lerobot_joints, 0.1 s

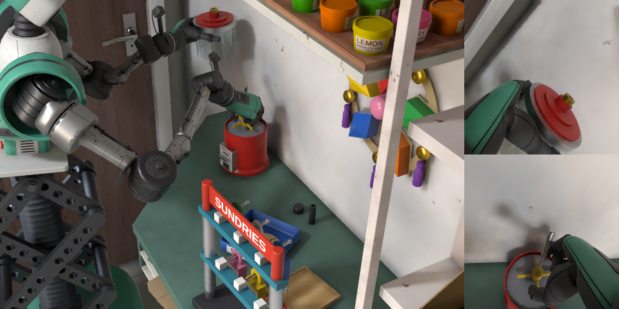R joints 56 34 -56 104 32 -72 80, 570 -45 158, 11 41 -91, 97 -25 1, 31, tips 15 16 124, 15 78 125, 6 45 71, -10 40 62, -22 39 57. L joints 36 16 -44 126 -48 -100 136, 527 132 356, 99 -10 -11, -10 -100 0, 96, tips 14 15 122, 20 -111 120, 3 -109 125, -13 -109 121, -29 -103 103. Torso joints 280. Base. Camera 72 -1568 1147, 24 79 -57, 96 -29 0
{"right_j1.pos": 56.1, "right_j2.pos": 33.9, "right_j3.pos": -55.6, "right_j4.pos": 104.3, "right_j5.pos": 31.9, "right_j6.pos": -72.4, "right_j7.pos": 79.8, "right_grip.pos": 32, "right_thumb_x.pos": 14.9, "right_thumb_y.pos": 15.6, "right_thumb_z.pos": 123.9, "right_index_x.pos": 15.0, "right_index_y.pos": 77.7, "right_index_z.pos": 125.3, "right_middle_x.pos": 6.3, "right_middle_y.pos": 44.6, "right_middle_z.pos": 71.0, "right_ring_x.pos": -10.1, "right_ring_y.pos": 40.1, "right_ring_z.pos": 61.9, "right_little_x.pos": -21.7, "right_little_y.pos": 39.0, "right_little_z.pos": 56.8, "left_j1.pos": 36.4, "left_j2.pos": 16.4, "left_j3.pos": -44.0, "left_j4.pos": 125.7, "left_j5.pos": -47.7, "left_j6.pos": -100.1, "left_j7.pos": 136.1, "left_grip.pos": 100, "left_thumb_x.pos": 14.0, "left_thumb_y.pos": 14.8, "left_thumb_z.pos": 121.6, "left_index_x.pos": 19.9, "left_index_y.pos": -110.9, "left_index_z.pos": 120.3, "left_middle_x.pos": 3.3, "left_middle_y.pos": -109.4, "left_middle_z.pos": 125.1, "left_ring_x.pos": -13.4, "left_ring_y.pos": -108.7, "left_ring_z.pos": 121.0, "left_little_x.pos": -29.1, "left_little_y.pos": -103.4, "left_little_z.pos": 102.8, "t1.pos": 279.7, "forward.pos": 0.0, "left.pos": 0.0, "turn_left.pos": 0.0}

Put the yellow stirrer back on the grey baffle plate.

{"right_j1.pos": 56.1, "right_j2.pos": 34.0, "right_j3.pos": -55.6, "right_j4.pos": 104.4, "right_j5.pos": 31.9, "right_j6.pos": -72.4, "right_j7.pos": 79.9, "right_grip.pos": 32, "right_thumb_x.pos": 15.2, "right_thumb_y.pos": 15.7, "right_thumb_z.pos": 123.8, "right_index_x.pos": 14.6, "right_index_y.pos": 77.7, "right_index_z.pos": 125.3, "right_middle_x.pos": 6.3, "right_middle_y.pos": 43.5, "right_middle_z.pos": 73.7, "right_ring_x.pos": -10.1, "right_ring_y.pos": 40.3, "right_ring_z.pos": 63.5, "right_little_x.pos": -21.0, "right_little_y.pos": 38.7, "right_little_z.pos": 59.0, "left_j1.pos": 36.5, "left_j2.pos": 16.3, "left_j3.pos": -44.0, "left_j4.pos": 125.8, "left_j5.pos": -47.8, "left_j6.pos": -100.2, "left_j7.pos": 136.0, "left_grip.pos": 99, "left_thumb_x.pos": 13.1, "left_thumb_y.pos": -13.3, "left_thumb_z.pos": 126.6, "left_index_x.pos": 20.5, "left_index_y.pos": -106.1, "left_index_z.pos": 122.4, "left_middle_x.pos": 6.0, "left_middle_y.pos": -95.4, "left_middle_z.pos": 126.9, "left_ring_x.pos": -12.5, "left_ring_y.pos": -101.4, "left_ring_z.pos": 123.1, "left_little_x.pos": -28.7, "left_little_y.pos": -101.9, "left_little_z.pos": 103.4, "t1.pos": 279.8, "forward.pos": -0.1, "left.pos": -0.1, "turn_left.pos": 0.0}
